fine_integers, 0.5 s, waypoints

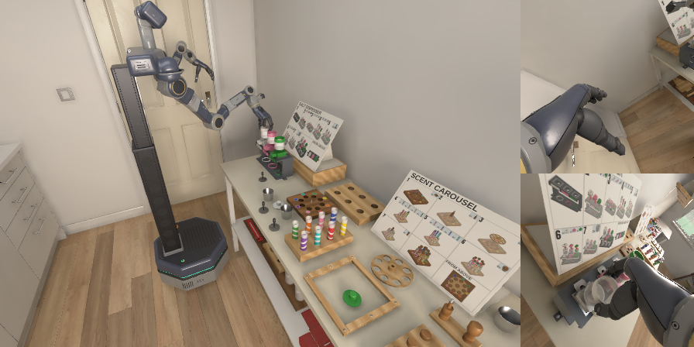R 586 -103 225, 1 -1 -100, 42 -91 1, 54, tips 15 12 125, 24 80 125, 6 81 126, -10 43 56, -22 42 50. L 352 368 465, 0 0 -100, -100 0 0, 96, tips 15 12 123, 21 -106 124, 4 -106 125, -13 -107 122, -28 -104 102. Base. Camera -31 -1483 803, 33 79 -51, 91 -40 -4
58604,-10333,22460,30619,6718,114,5371,1537,1172,12458,2427,8008,12544,583,8078,12615,-1003,4339,5570,-2185,4190,5047,35189,36849,46515,22195,-22194,-2,9600,1503,1200,12308,2111,-10567,12423,400,-10621,12530,-1255,-10690,12154,-2815,-10437,10222,0,0,0

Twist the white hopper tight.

58559,-10263,22457,26261,17139,68,6287,1434,822,12457,2431,8537,12542,582,8512,12560,-1000,4156,6069,-2136,4007,5493,35184,36866,46508,22189,-22188,4,9600,1503,1200,12308,2111,-10567,12423,400,-10621,12530,-1255,-10690,12154,-2815,-10437,10222,-1,-21,0
